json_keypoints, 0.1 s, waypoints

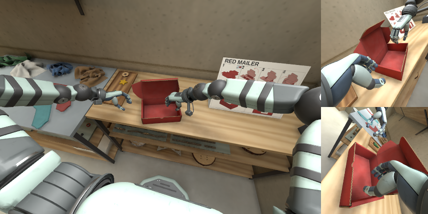R 506 52 891, 3 8 -100, 31 95 8, 40, tips 13 13 104, 18 66 105, 3 66 105, -10 66 102. L 440 283 913, -9 -53 -84, -95 31 -10, 35, tips 13 -15 104, 18 -63 105, 3 -63 105, -11 -64 102. Base. Head 14 53. Camera 126 20 1392, 58 15 -80, 25 -97 0
{"right": {"points": [502.2, 42.7, 1010.1, 497.0, 23.9, 888.1, 515.6, 80.2, 893.1], "thumb": [12.6, 13.5, 104.2], "index": [17.9, 65.6, 105.3], "middle": [3.5, 65.5, 105.4], "ring": [-10.5, 66.3, 102.4]}, "left": {"points": [451.1, 346.4, 1013.6, 414.2, 291.2, 909.9, 466.6, 273.9, 915.2], "thumb": [12.9, -15.4, 104.1], "index": [17.8, -63.4, 105.3], "middle": [3.5, -63.2, 105.3], "ring": [-10.7, -64.4, 102.0]}, "base": [0.0, 0.0, 0.000], "head": [0.252, 0.925]}

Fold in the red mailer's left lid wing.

{"right": {"points": [509.8, 75.0, 990.1, 515.5, 47.1, 869.8, 525.9, 105.7, 871.4], "thumb": [12.6, 13.3, 104.2], "index": [17.9, 65.7, 105.3], "middle": [3.5, 65.3, 105.4], "ring": [-10.4, 66.5, 102.4]}, "left": {"points": [464.4, 371.8, 1006.3, 430.3, 302.8, 910.2, 484.2, 291.7, 914.9], "thumb": [13.0, -15.0, 104.1], "index": [17.7, -63.6, 105.3], "middle": [3.5, -63.3, 105.4], "ring": [-10.7, -64.3, 102.0]}, "base": [0.1, -0.1, -0.001], "head": [0.258, 0.941]}
